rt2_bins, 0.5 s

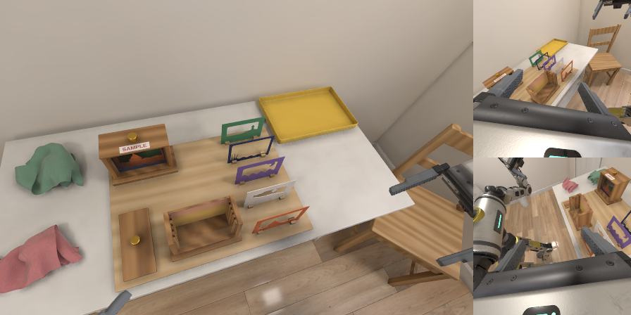R 316 -209 382, 6 85 -53, 99 -11 -6, 110. L 309 210 378, 60 -72 -36, -80 -50 -34, 110. Base. Camera 312 146 737, 48 -26 -84, -34 -94 10

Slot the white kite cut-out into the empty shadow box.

0 129 129 128 128 128 128 0 128 129 128 128 128 128 0 215 134 155
